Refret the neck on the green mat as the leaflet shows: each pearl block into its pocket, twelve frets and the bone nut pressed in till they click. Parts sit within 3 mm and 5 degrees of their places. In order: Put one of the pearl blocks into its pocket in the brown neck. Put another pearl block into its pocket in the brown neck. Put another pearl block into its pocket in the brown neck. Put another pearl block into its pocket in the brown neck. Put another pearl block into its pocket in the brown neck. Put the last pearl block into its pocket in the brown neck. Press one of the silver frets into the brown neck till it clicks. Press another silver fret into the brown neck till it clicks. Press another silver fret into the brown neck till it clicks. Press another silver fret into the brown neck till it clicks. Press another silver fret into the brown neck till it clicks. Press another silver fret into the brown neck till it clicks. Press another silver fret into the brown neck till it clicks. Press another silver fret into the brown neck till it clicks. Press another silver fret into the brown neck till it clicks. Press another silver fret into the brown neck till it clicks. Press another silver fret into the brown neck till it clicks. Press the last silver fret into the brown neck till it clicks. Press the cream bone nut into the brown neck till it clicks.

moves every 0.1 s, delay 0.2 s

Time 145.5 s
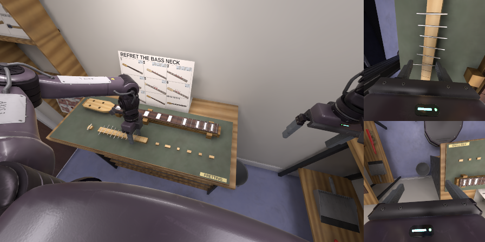C555 R594597298500600500404500527110e612503228 L439661333492595471524530592059e402555309 E516554

L499495495
hold
hold
hold
hold
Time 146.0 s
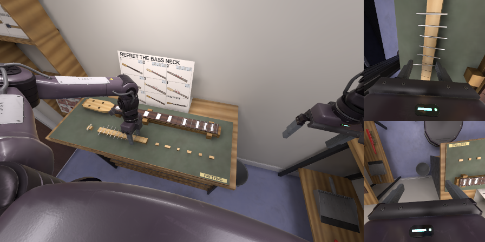C555 R594597297500600500404500527110e612503226 L439661332493596472524529592059e401555307 E516554

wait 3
L499494494
L499494493
hold
L499494493
hold
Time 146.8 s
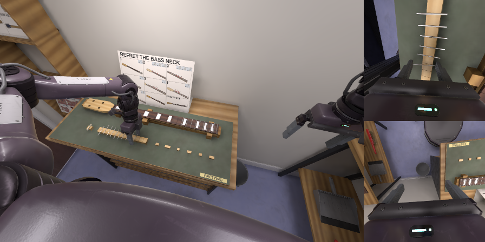C555 R594597297500600499404500527110e612503226 L440661332493596472524529593059e400554306 E516554

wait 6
L499494493
hold
hold
L499494493
hold
hold
hold
L499494493
hold
hold
hold
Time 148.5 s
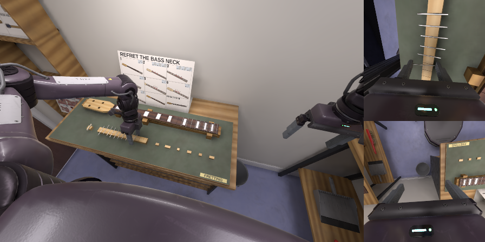C555 R594597297500600500404500527110e612503226 L439660331492595471524530592059e400554306 E516554

hold
hold
L500497499
L500494500
L500493500
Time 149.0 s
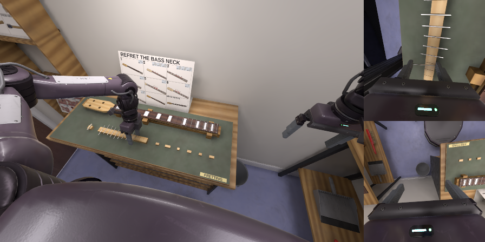C555 R594597298500600500404500527110e612503228 L439659331492595471524530592059e400554307 E516554

L501494500
L506493502501500500500
L513490505502500499500e507493506
L521489509503500499500e513487511
L528489512504500499500e519489513
